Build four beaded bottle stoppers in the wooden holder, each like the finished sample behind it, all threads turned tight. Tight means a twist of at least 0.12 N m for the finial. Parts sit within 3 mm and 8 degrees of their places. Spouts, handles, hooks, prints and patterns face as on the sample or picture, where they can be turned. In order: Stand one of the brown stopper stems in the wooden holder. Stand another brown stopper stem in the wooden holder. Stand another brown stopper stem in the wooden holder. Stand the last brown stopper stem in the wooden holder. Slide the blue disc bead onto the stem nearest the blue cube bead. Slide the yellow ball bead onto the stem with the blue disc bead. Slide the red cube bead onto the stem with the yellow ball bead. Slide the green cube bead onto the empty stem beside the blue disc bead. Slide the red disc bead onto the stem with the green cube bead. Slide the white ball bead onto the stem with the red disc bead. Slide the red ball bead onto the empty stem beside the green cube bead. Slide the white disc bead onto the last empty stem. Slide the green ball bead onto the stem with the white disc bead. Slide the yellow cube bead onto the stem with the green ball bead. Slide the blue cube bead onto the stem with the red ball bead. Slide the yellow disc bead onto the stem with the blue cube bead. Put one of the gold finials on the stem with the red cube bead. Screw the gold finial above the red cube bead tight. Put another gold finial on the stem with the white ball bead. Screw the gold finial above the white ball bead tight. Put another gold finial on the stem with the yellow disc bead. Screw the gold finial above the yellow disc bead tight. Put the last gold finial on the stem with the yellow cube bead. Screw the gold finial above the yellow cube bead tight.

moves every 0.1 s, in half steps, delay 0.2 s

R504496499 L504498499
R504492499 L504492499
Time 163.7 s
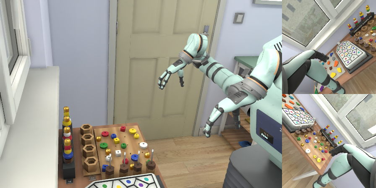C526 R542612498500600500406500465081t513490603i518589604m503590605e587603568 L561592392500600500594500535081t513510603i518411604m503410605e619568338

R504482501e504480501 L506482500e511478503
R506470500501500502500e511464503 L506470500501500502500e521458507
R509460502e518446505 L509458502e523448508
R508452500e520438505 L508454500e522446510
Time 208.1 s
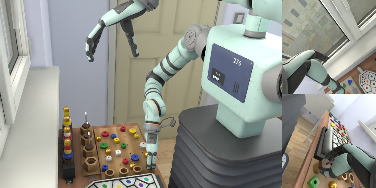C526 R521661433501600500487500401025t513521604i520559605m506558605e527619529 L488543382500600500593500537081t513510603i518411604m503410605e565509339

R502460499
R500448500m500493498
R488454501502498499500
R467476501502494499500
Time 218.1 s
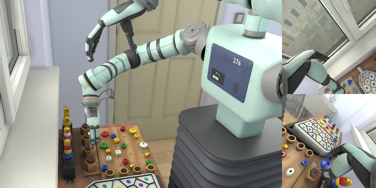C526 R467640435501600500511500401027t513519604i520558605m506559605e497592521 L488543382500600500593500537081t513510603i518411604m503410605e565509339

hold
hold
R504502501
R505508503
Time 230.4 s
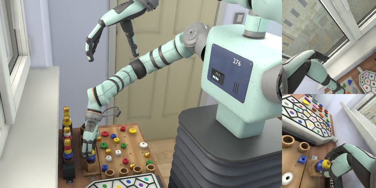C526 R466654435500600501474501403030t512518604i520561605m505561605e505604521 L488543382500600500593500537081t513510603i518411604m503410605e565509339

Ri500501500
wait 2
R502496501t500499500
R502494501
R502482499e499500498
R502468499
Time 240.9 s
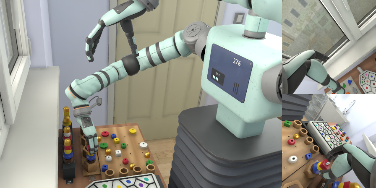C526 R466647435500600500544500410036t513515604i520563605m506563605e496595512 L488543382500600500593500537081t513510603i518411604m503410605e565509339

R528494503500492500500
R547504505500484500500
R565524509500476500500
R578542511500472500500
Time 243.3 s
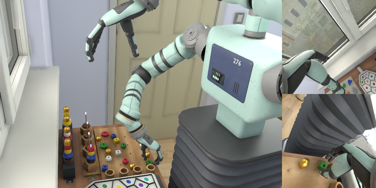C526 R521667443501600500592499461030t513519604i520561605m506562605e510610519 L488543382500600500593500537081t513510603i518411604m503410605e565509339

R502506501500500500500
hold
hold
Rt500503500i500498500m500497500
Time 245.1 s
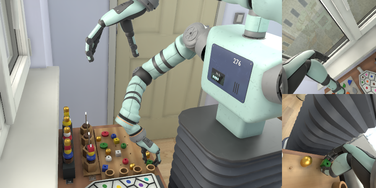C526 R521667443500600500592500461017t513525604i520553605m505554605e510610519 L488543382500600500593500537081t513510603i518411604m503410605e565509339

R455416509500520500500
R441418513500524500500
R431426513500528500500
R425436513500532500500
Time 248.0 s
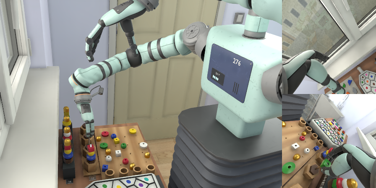C526 R461647453501600500530500405016t512524604i519553605m505554605e500593527 L488543382500600500593500537081t513510603i518411604m503410605e565509339

R504534499
R502530499
R502520499
R502508499
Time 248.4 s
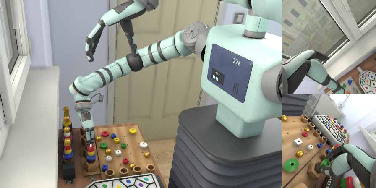C526 R461655453501600500530500405016t512524604i519553605m505554605e502597525 L488543382500600500593500537081t513510603i518411604m503410605e565509339

hold
hold
hold
Rt500508498i500496499m500497499
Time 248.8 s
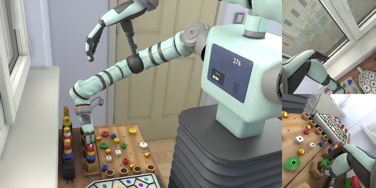C526 R461658453501600500530500405017t512524604i520553605m505554605e502599524 L488543382500600500593500537081t513510603i518411604m503410605e565509339

Rt500503500i500499500m500499500
Rt500499500i500501500m500501500
Rt500499500i500501500m500501500
Rt500498500i500502500m500502500
Rt500498500i500503500m500503500
Rt500494500i500506500m500506500
Rt500489500i500511500m500511500
Rt500489500i500511500m500511500
hold
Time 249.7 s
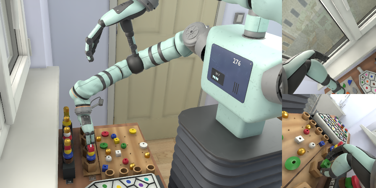C526 R461658453500600500530500405031t512517604i520561605m505561605e502599524 L488543382500600500593500537081t513510603i518411604m503410605e565509339

hold
hold
Rt501499500
hold
hold
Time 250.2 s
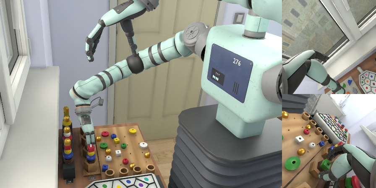C526 R461658453500600500530500405046t513510604i520568605m505569605e502599524 L488543382500600500593500537081t513510603i518411604m503410605e565509339

hold
R504494499
R504482499
R502466501
R502442501
R503426503
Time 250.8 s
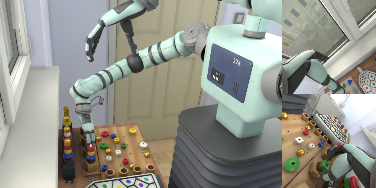C526 R461655453500600500530500405046t513510604i520568605m505569605e502597525 L488543382500600500593500537081t513510603i518411604m503410605e565509339

R507436519
R515458539
R525482566500498500500
R532504584500496500500
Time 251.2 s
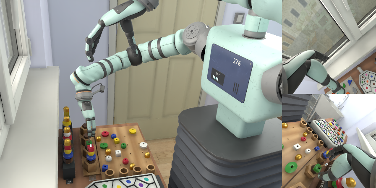C526 R462643456500600500530500405046t513510604i520568605m505569605e501591529 L488543382500600500593500537081t513510603i518411604m503410605e565509339

R533530588500496500500
R532550582499496498500
R527564573
R524570562502498499500
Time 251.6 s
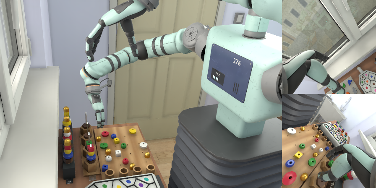C526 R469649476500600500533500406046t513510604i520568605m505569605e511589545 L488543382500600500593500537081t513510603i518411604m503410605e565509339

R518554541
R510532522
R505514509
R502502501500498500500
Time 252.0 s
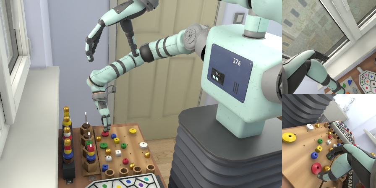C526 R473660486500600500534500406046t513510604i520568605m505569605e516593548 L488543382500600500593500537081t513510603i518411604m503410605e565509339

hold
hold
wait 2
R503508497t500503500i500499500m500499500
R503518497t500507500i500497500m500497500
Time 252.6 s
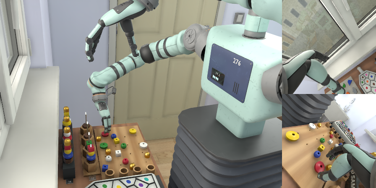C526 R473662487501600500534500406046t513510604i520568605m505569605e517594548 L488543382500600500593500537081t513510603i518411604m503410605e565509339

R504524499t500503500i500499500m500499500
R502526499t500499500
R502520499
R502512499t500498500
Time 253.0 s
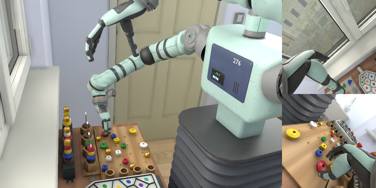C526 R473666487501600500534500406040t513514604i520566605m505567605e517596547 L488543382500600500593500537081t513510603i518411604m503410605e565509339

R504504499
hold
hold
Rt500503500i500498500m500498500
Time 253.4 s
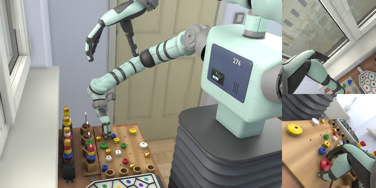C526 R473669487501600500534500406043t513512604i520567605m505567605e518599545 L488543382500600500593500537081t513510603i518411604m503410605e565509339

Rt500505500i500495500m500492500
Rm500490500
Rt500505500i500495500m500495500
Rt500504500i500496500m500496500
Rt500504500i500496500
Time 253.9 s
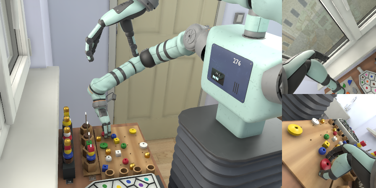C526 R473669487501600500534500406035t513515604i520563605m505561605e518598545 L488543382500600500593500537081t513510603i518411604m503410605e565509339

Rt500501500i500501500m500499500
Rt500505499i500499500m500498499
Rt500509498i500498499m500496498
Rt500510498i500496499m500495498
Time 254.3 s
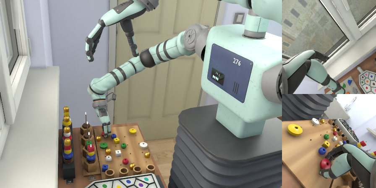C526 R473669487501600500534500406030t513517605i520560605m505559605e518598545 L488543382500600500593500537081t513510603i518411604m503410605e565509339

R501496498t500510498i500495499m500493498
R501484496500502500500
R499468490500504500500
R495446476501512502500i499497500
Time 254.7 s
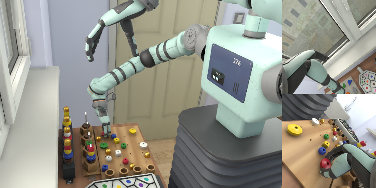C526 R473669486501600500534500406027t513519604i520559605m505559605e518598545 L488543382500600500593500537081t513510603i518411604m503410605e565509339

R490426463501520502500t500507499i499499500m500495499
R486416452500524500500i499498500
R482416445499528498500t500508498
R481424441500530500500t500509498i500497499m500494498
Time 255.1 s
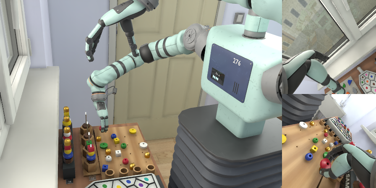C526 R470654479500600501521501402028t513519604i520559605m505559605e515591548 L488543382500600500593500537081t513510603i518411604m503410605e565509339

R480434437498532501500t500510498
R480454435498534501500
R482476436500534500500
R483488440500532500500m500493498
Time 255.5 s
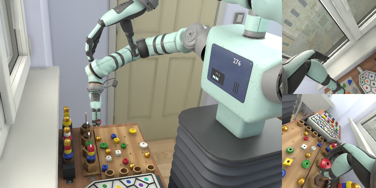C526 R466641467500600501500501400027t513519604i520559605m505559605e510587546 L488543382500600500593500537081t513510603i518411604m503410605e565509339

R485494446498528501500
R489496462498520501500
R496498478500510500500
R499496490501504502500
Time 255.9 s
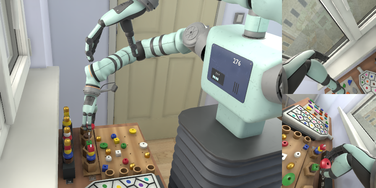C526 R462640455501600500477501403027t513519604i520559605m505558605e505588539 L488543382500600500593500537081t513510603i518411604m503410605e565509339

hold
hold
hold
R502502501
R503508503
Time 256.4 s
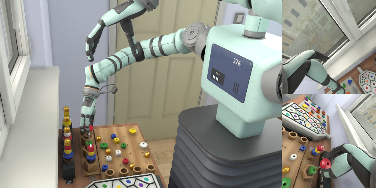C526 R461640453500600501474501403027t513519604i520559605m505558605e504589537 L488543382500600500593500537081t513510603i518411604m503410605e565509339

R502512501
R502512499
R504514499
R504518499
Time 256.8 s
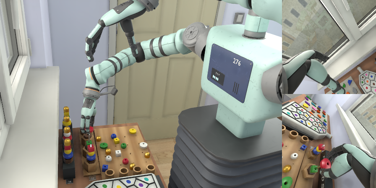C526 R461642453500600501474501403027t513519604i520559605m505558605e504590537 L488543382500600500593500537081t513510603i518411604m503410605e565509339

R502524499
R502530499
R502532499
R502530501
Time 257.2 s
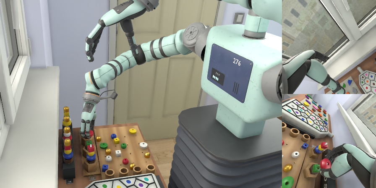C526 R461648453500600501474501403027t513519604i520559605m505558605e506594535 L488543382500600500593500537081t513510603i518411604m503410605e565509339

R502520501
R502508499
hold
hold
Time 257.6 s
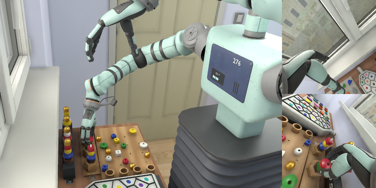C526 R461653453500600500474501403027t513519604i520559605m505558605e507596534 L488543382500600500593500537081t513510603i518411604m503410605e565509339

hold
R502498499t501508499m500495499
Rt500503500i500499500m500498500
Rt500499500i500501500m500501500
Rt500499500i500502500
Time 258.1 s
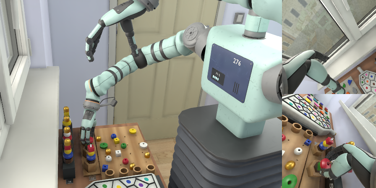C526 R461654453500600500474500403028t513518605i520558605m505558605e507596534 L488543382500600500593500537081t513510603i518411604m503410605e565509339

Rt500498500i500502500m500502500
Rt500498500i500503500m500503500
Rt500495500i500506500m500507500
Rt500495500m500507500
Ri500504501
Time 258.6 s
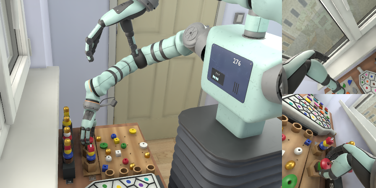C526 R461654453500600501474501403033t513516605i520561605m505561605e507596534 L488543382500600500593500537081t513510603i518411604m503410605e565509339

hold
hold
Ri500501500
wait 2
R502494499
R504482499
R508470498
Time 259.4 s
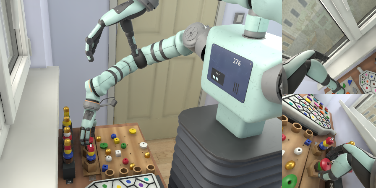C526 R461654453500600501474501403044t513511605i520567606m505568605e507596534 L488543382500600500593500537081t513510603i518411604m503410605e565509339

R521464492
R540464487
R563478480e511504509
R577494472e516518504
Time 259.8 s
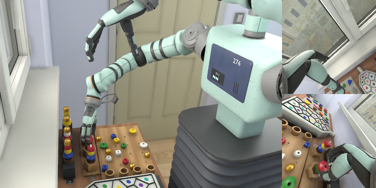C526 R463649452500600501474500403044t513511605i520567606m505568605e506594536 L488543382500600500593500537081t513510603i518411604m503410605e565509339

R570512474
R553530481
R528550490
R512564497
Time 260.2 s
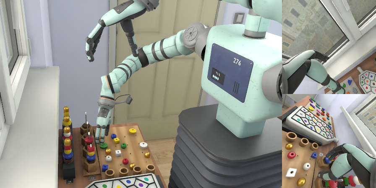C526 R477648448500600501474501403044t513511605i520567606m505568605e509596537 L488543382500600500593500537081t513510603i518411604m503410605e565509339

R504552501
R502532501
R504514501
hold
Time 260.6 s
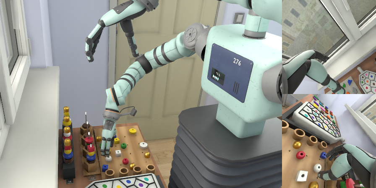C526 R481661446500600501474501403044t513511605i520567606m505568605e513604535 L488543382500600500593500537081t513510603i518411604m503410605e565509339

R502496499
hold
hold
hold
R500508500t500501500i500498500m500498500
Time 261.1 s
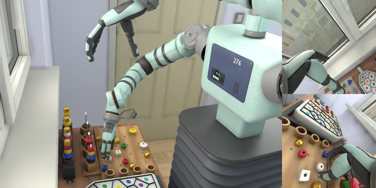C526 R481662446500600501474501403044t513511605i520567606m505568605e513604535 L488543382500600500593500537081t513510603i518411604m503410605e565509339

R500520500t500505500
R502524499t500502500i500498500m500498500
R501524498t500502500
R502520499t500506499i500496499m500496499
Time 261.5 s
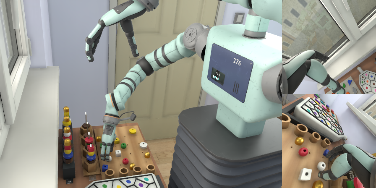C526 R481665446500600501474501403040t513513605i520566606m505566605e514605534 L488543382500600500593500537081t513510603i518411604m503410605e565509339

R502514501t500501500i500499500m500499500
Rt500505500i500497500m500497500
Rt500499500i500499500m500499500
Ri500499500
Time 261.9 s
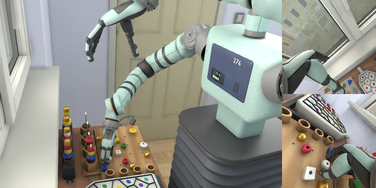C526 R481670446500600501474501403035t513516604i520564605m505564605e515607533 L488543382500600500593500537081t513510603i518411604m503410605e565509339

hold
Rt500502500i500498500m500498500
Rt500506500i500495500m500495500
Rt500507500
Rt500504500i500495500m500495500
Rt500504500i500495500m500495500
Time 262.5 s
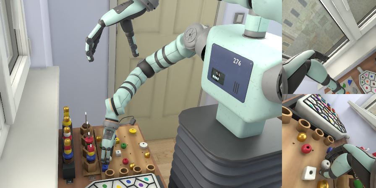C526 R481670446500600501474501403026t513521604i520559605m505559605e515607533 L488543382500600500593500537081t513510603i518411604m503410605e565509339

Rt500503500i500495500m500495500
Rt500502500i500499500m500499500
Rt500506498i499499499m500499499
R502498499t501511497i499497499m500497498
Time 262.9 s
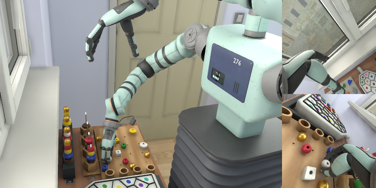C526 R481670446500600501474501403020t513522605i520555606m505555605e515607533 L488543382500600500593500537081t513510603i518411604m503410605e565509339

hold
R502494499i500494499m500495499
R502482499t500509498
R502464499
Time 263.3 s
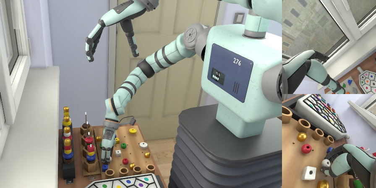C526 R481670446500600501474501403019t513524604i520556605m505556605e515607533 L488543382500600500593500537081t513510603i518411604m503410605e565509339

R498436501m500495498
R488412503
R470406511
R451410518
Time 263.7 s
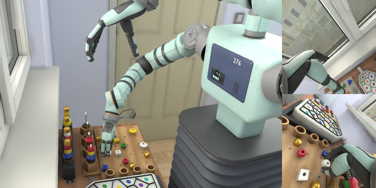C526 R480659447500600501474501403018t513524604i521555605m506555605e513604535 L488543382500600500593500537081t513510603i518411604m503410605e565509339

R434426523e472456504
R428446525
R445470520
R468486511
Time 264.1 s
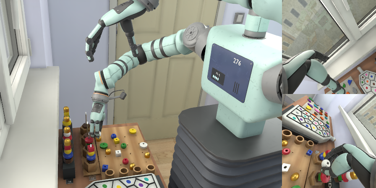C526 R468642451500600501474501403018t513524604i521554605m506555605e507592538 L488543382500600500593500537081t513510603i518411604m503410605e565509339

R487494504
Rt502510497
hold
hold
